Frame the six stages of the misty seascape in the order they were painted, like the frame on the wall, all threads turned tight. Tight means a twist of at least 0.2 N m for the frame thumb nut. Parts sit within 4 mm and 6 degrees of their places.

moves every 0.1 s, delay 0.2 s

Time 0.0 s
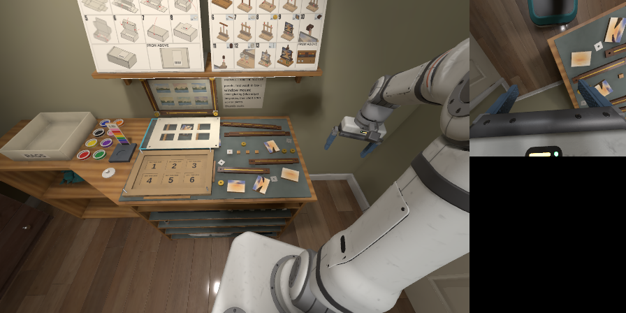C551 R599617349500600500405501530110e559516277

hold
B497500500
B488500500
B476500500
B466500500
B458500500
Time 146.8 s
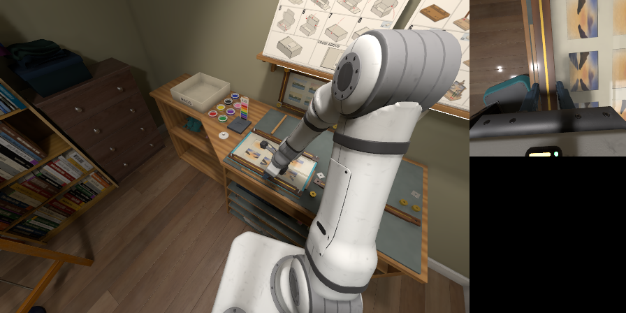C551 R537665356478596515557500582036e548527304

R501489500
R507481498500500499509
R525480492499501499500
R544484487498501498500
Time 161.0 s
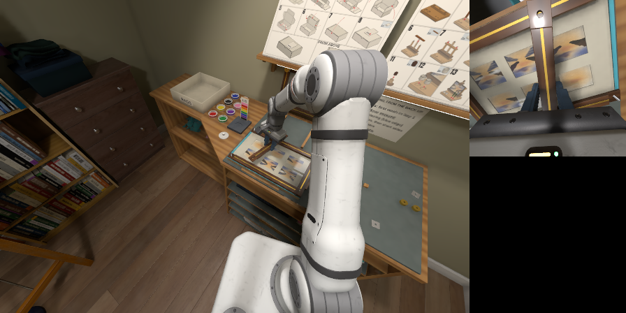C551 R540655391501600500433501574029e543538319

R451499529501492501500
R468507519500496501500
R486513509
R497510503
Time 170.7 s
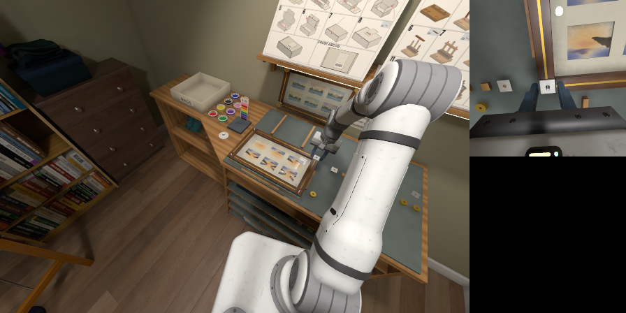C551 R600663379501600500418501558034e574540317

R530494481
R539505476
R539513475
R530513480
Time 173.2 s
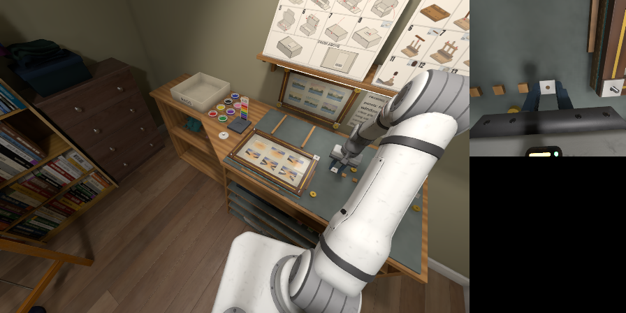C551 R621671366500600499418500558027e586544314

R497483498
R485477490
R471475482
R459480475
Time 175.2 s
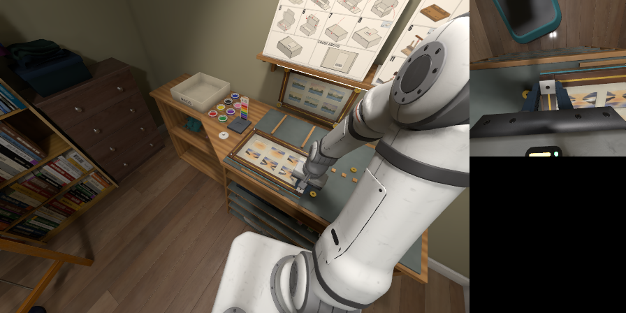C551 R568659334500600500418500558027e556520289

R500506501
R500507501
R500508500
R500508500
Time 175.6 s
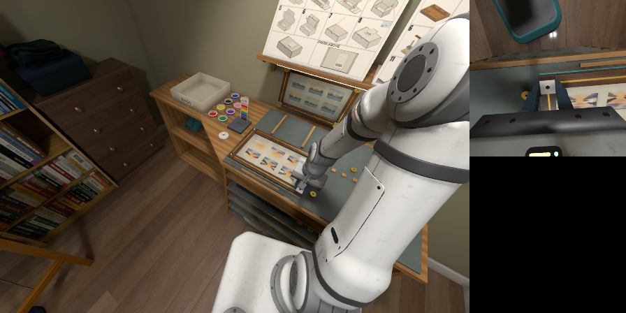C551 R568660334500600500418500558027e557520290

R500508500
R500504500
hold
hold
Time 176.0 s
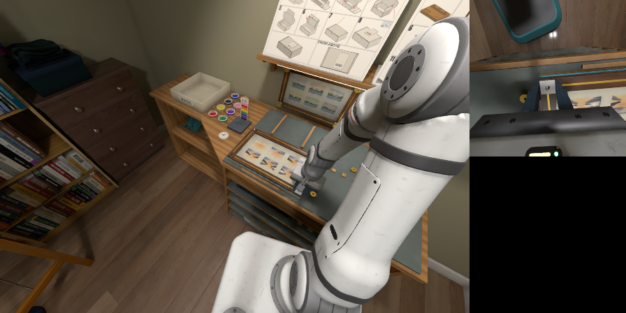C551 R568664334500600500418500558027e557522294

hold
R500500500500499500510
R500500500500499500507
R500500500500500500500
hold
R500498500
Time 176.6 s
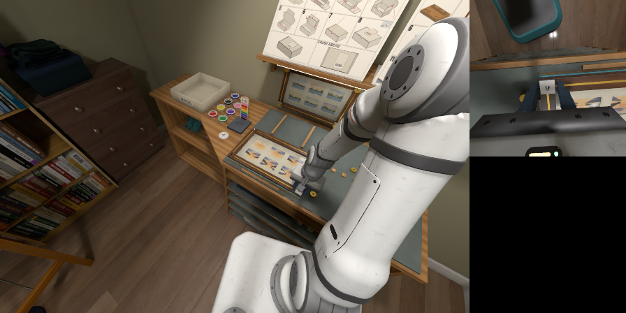C551 R568664334500600500418500557037e558522294

R500492500
R503485498500501500507
R518481492500505500500
R535482485500511500500
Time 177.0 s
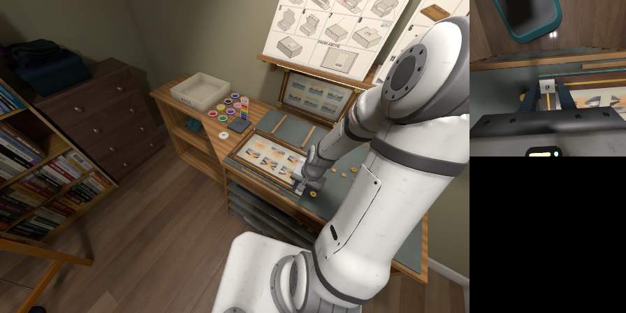C551 R568662334500600500418500557034e557521292

R548491479500523500500
R554500476500533500500
R557504475500537499500
R557504475499538499500
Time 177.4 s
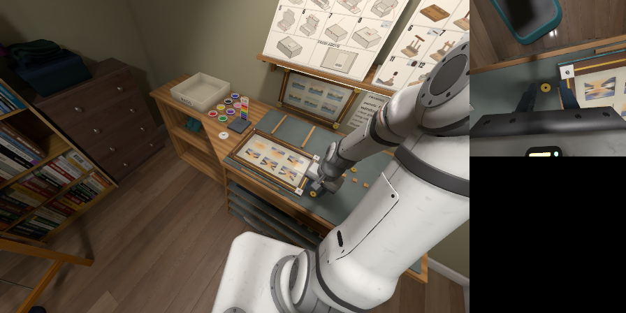C551 R582656328500600500430500572041e561518284

R557504475499539500500
R557505475500539499500
R557505474499539499500
R556504475499538499500
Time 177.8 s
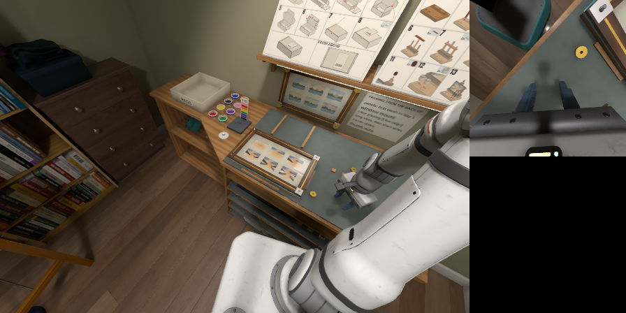C551 R607657317499600500480500598041e573520281

R554505477500532499500
R549507479500525500500
R532512486499514500500
R514516494499505499500
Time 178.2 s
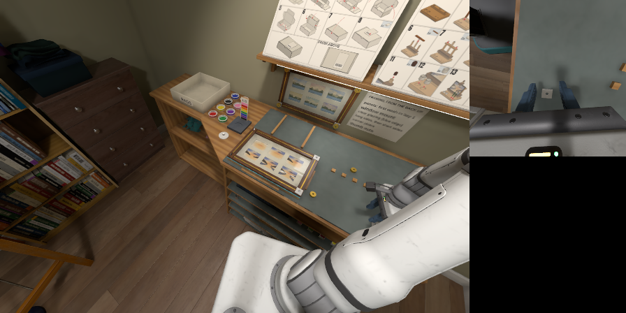C551 R630659306500600500534500594041e586524278

R503511499
hold
hold
hold
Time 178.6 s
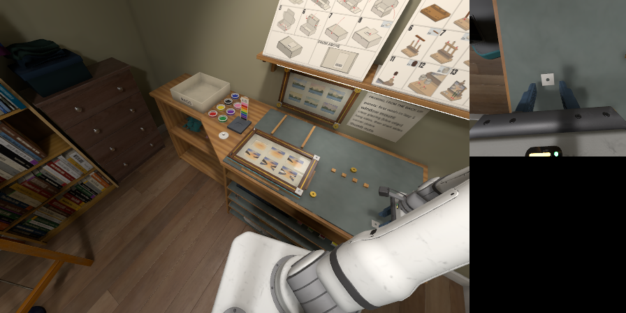C551 R639664302500600499546501589041e594528278

R501505500
R501511500
R500515500
R500517500
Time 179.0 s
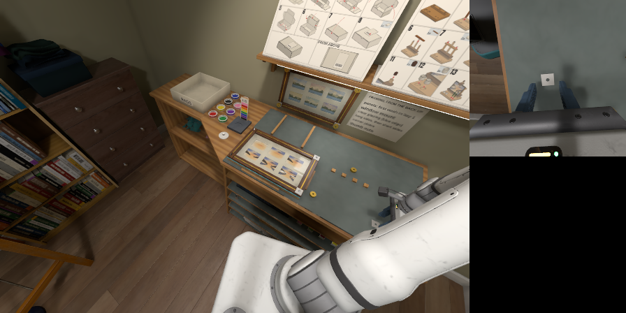C551 R639665302500600499546500589041e594529279

R500515500
R500511500
R500505500
hold
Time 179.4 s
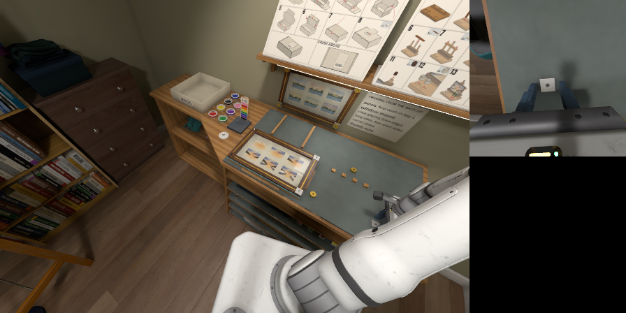C551 R639672302500600499546501589041e599532281

hold
R500500500500500500478
hold
hold
hold
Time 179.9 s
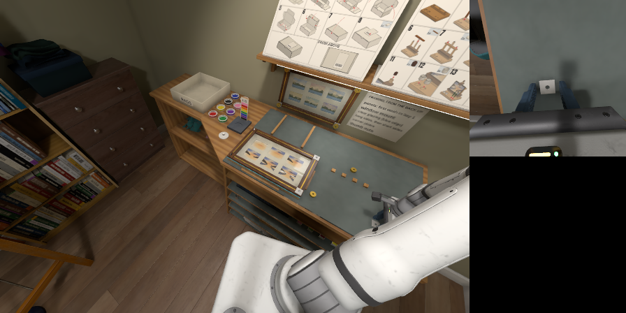C551 R639673303500600500546500589041e600533282

hold
hold
hold
R500500500500500500490
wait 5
R499491500
R496482502
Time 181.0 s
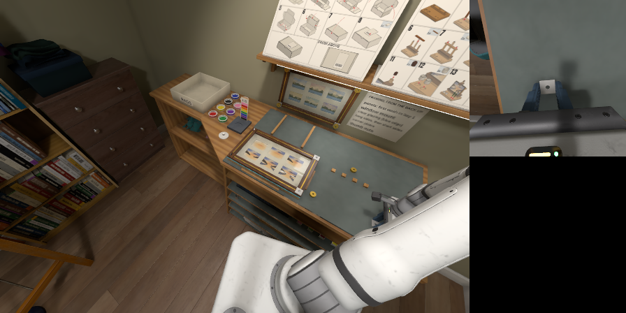C551 R639673303500600500546500589027e600533282

R482477510500499500500
R466478520500497500500
R453485527500492500500
R447493529500488501500
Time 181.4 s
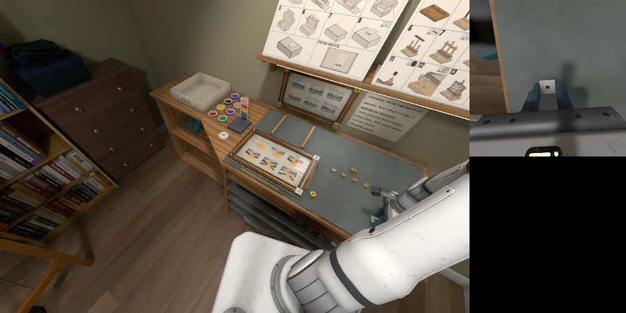C551 R634665306500600500545500589027e594529281

R445496531500485501500
R445496532501482501500
R444496531501481501500
R444496531500481501500
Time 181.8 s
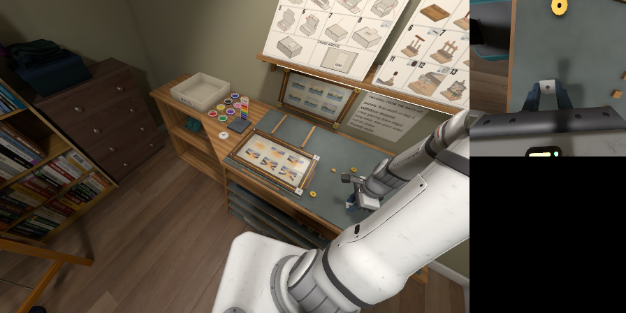C551 R611662319501600499527501596027e580524285

R444497531500481500500
R445497532501481500500
R445496532501481501500
R444496532500482501500
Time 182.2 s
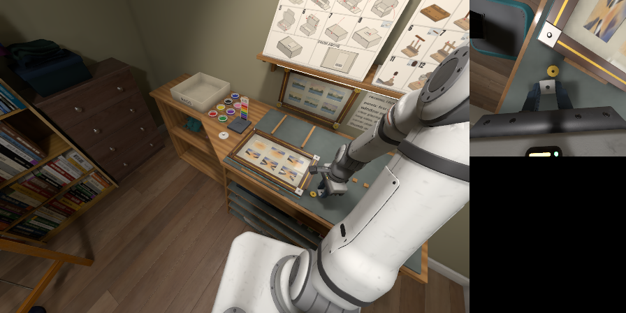C551 R587660332501600499498501600027e567522290

R444496532500482501500
R444496533500481501500
R444496532500481501500
R444497532500481501500
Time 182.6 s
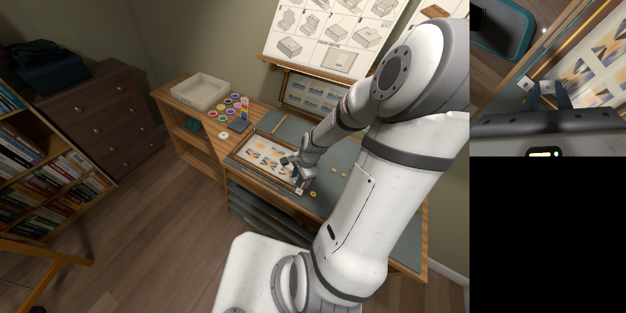C551 R563658346501600499471501596027e555522295

R445497532500481501500
R445496532500481501500
R444496532500481501500
R444497532500481501500
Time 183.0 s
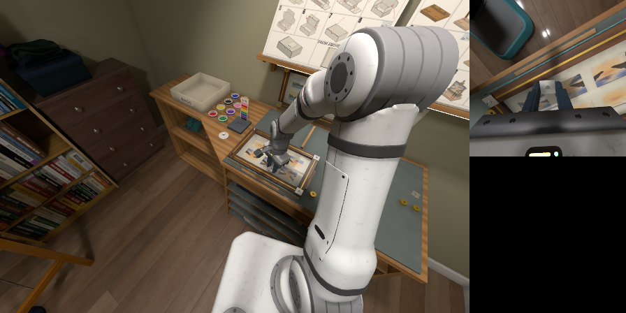C551 R539657360501600499445501584027e544525302

R444497532501482501500
R445497532501484501500
R447497531500488501500
R452499528500492500500
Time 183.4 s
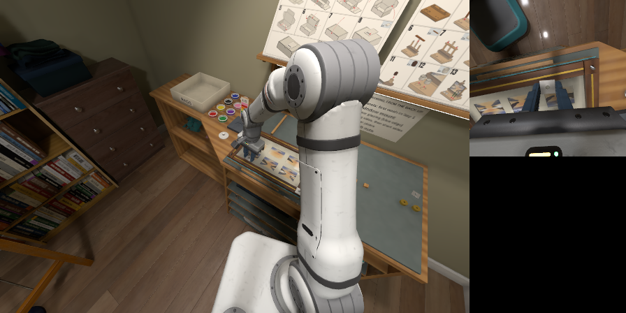C551 R515655374501600500424501565027e533531309

R468507518
R486513508
R497510503
hold
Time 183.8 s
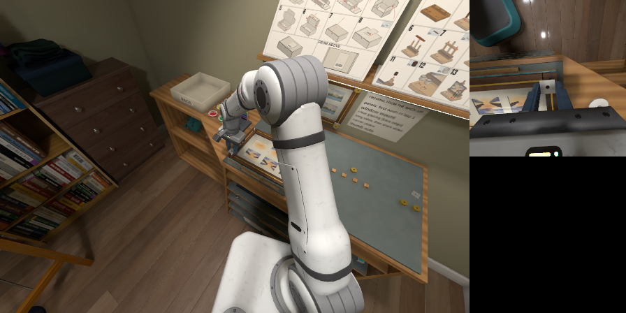C551 R498657384501600500418501558027e523539316

hold
hold
R500503500500500501500
R500505500
